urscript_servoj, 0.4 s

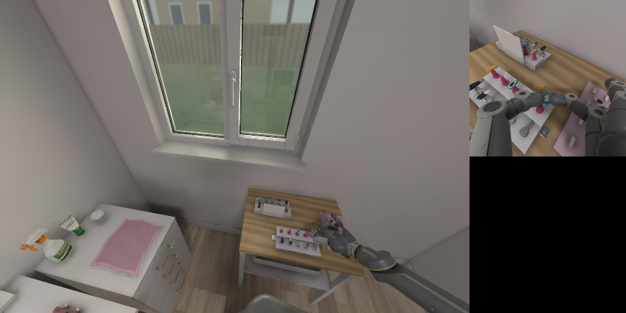R joints 90 74 59 128 -18 5 3, 554 -75 100, 62 54 -57, 68 -73 5, 8, tips 0 -18 158, 30 110 167, 0 13 160, -30 110 168. Torso joints 769. Base. Camera 21 186 891, 74 28 -62, 35 -94 0
servoj([1.5676, 1.2892, 1.0297, 2.2299, -0.3059, 0.0947, 0.0450])
rq_move(242)
set_thumb([0.000, -0.018, 0.158])
set_index([0.030, 0.110, 0.167])
set_middle([0.000, 0.013, 0.160])
set_ring([-0.030, 0.110, 0.168])
set_torso([0.769])
set_base([0.000, 0.000, 0.0000])

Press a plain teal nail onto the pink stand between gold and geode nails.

servoj([1.2500, 0.9656, 0.9447, 2.1190, -0.5922, 0.2621, 0.4192])
rq_move(255)
set_thumb([0.000, -0.017, 0.157])
set_middle([0.000, 0.010, 0.158])
set_torso([0.768])
set_base([0.000, 0.000, -0.0004])
